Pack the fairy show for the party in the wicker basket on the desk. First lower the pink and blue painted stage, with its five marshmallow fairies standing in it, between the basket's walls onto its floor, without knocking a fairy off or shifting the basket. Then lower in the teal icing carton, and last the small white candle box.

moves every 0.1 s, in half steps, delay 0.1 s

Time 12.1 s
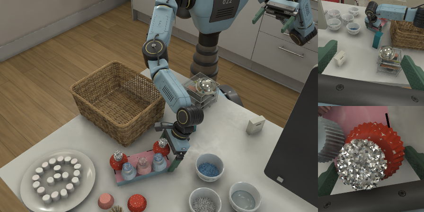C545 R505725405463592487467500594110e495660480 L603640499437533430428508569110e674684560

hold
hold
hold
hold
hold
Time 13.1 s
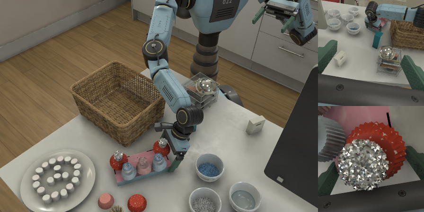C545 R505725405464592486466501594110e495660480 L603640500437533430428508569110e674684560

R505502494
R501500496501500498500
hold
R500500500
R501502498500500500496
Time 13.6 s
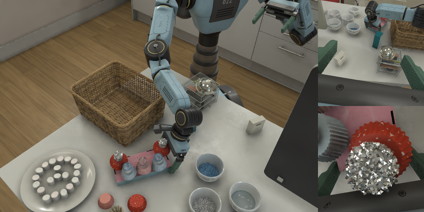C545 R506726404466593487465500594110e497660479 L603640499437533430428508569110e674684560

hold
R500500500500500500496
R499498502500500500496
hold
R500500500500500500496
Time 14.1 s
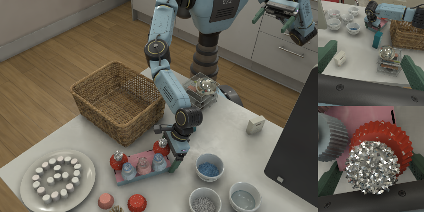C545 R506726404466593488465500594102e498660479 L603640500437533430428508569110e674684560

hold
R500502500500500500496
hold
R500500500500500500496
hold
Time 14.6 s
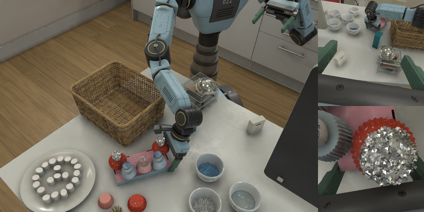C545 R506726404466593487465500594093e498660479 L603640499437533430428508569110e674684560

hold
R500498500500500500496
R500490500
R500478500
R500458500
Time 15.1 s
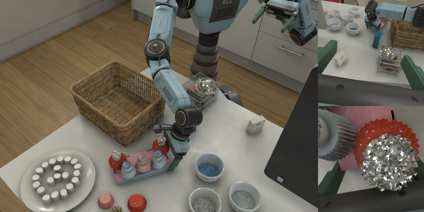C545 R506724404466593488465500594092e497660479 L603640499437533430428508569110e674684560

R500440500
R500424500500502500500
R502414501500504500500
R499408502500504500500
R499404502500504500500
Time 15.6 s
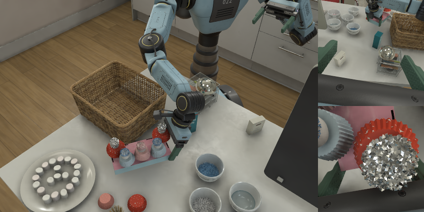C545 R506706404466593488467500594092e493653478 L603640499437533430428508569110e674684560

R496406505500504500500
R493410512500506500500
R481428534502514501500
R471448554502520501500
R460470568499524502500
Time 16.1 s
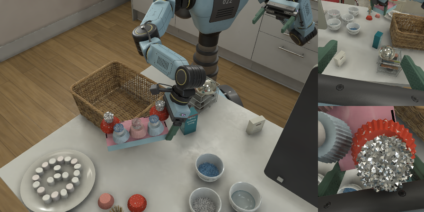C545 R503683409466593491475500597092e488643479 L603640499437533430428508569110e674684560

R454486578500526500500e415484535
R452498584500528500500e414472539
R451502586502528501500e420472547 Le498500499
R452504587503526500500e425484551
R451504589501526498500e431494553
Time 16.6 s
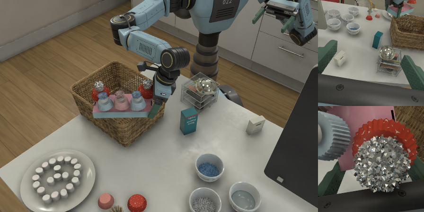C545 R491680431464593499499501600092e467638488 L603640499437533430428508569110e674684560

R451506589503526500500
R452510584502522501500
R458510574502516501500
R465510564500512500500
R474510546
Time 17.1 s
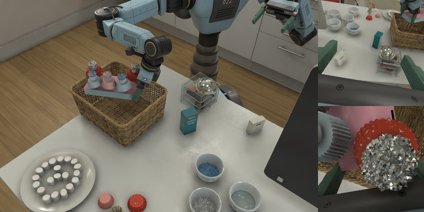C545 R478682452465593506518501598092e449638503 L603640500437533430428508569110e673684560

R484506528503504500500
R493502512
hold
hold
hold
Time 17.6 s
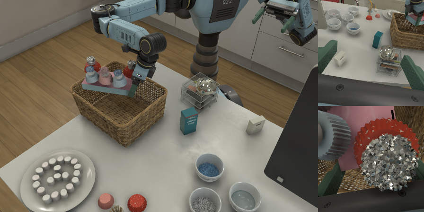C545 R475683458465594508521500598092e445638509 L603640499437533430428508569110e673684560

hold
R500500500499500502500
hold
R500500500
hold
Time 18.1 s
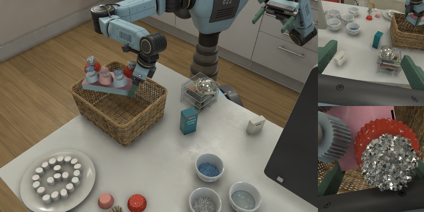C545 R475683458465593507521500598092e445639509 L603640499437533430428508569110e673684560

hold
hold
hold
hold
hold
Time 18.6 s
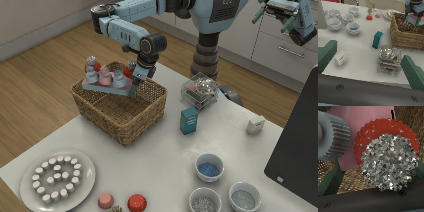C545 R475683458465593507521500598092e445639509 L603640499437533430428508569110e673684560

hold
hold
hold
hold
hold
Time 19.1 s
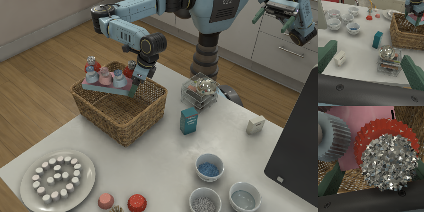C545 R475683458465593507521500598092e445639509 L603640499437533430428508569110e674684560

hold
hold
hold
hold
hold
